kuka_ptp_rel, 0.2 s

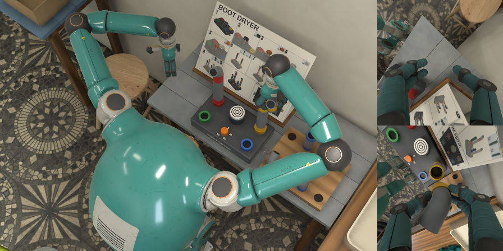R joints 127 70 -71 112 114 -100 101, 431 -154 300, 3 -2 -100, 89 -46 3, 28, tips 0 -22 144, 12 23 146, -12 22 146. L joints 105 93 -77 125 -79 82 96, 412 288 152, 0 -1 -100, 76 65 -1, 50, tips 0 34 145, 12 -33 146, -12 -33 147. Torso joints 404. Base. Camera -292 -485 1701, 31 32 -89, 63 -77 -6

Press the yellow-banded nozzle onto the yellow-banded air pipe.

R: PTP_REL {A1 2.60, A2 -3.98, A3 -2.04, A4 -3.02, A5 0.43, A6 0.44, A7 10.98}
R: GRIP(12.8)
L: PTP_REL {A1 0.36, A2 0.07, A3 0.23, A4 0.08, A5 0.21, A6 0.31, A7 0.13}
L: GRIP(50.1)
SET_torso({t1 -1.6})
